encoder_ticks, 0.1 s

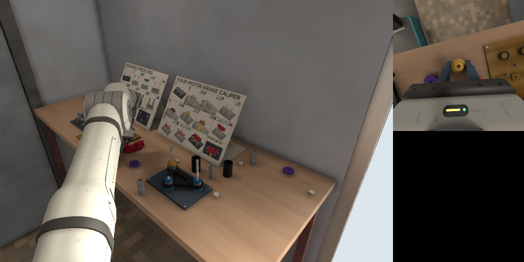R joints -46 70 42 22 82 55, 485 563 33, -41 11 -90, 25 97 0, 35. Torso joints 519. Base. Camera 46 -217 571, 68 56 -47, 63 -78 -1
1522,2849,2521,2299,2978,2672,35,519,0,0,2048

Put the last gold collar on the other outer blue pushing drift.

1527,2795,2538,2296,3014,2682,30,520,0,0,2048
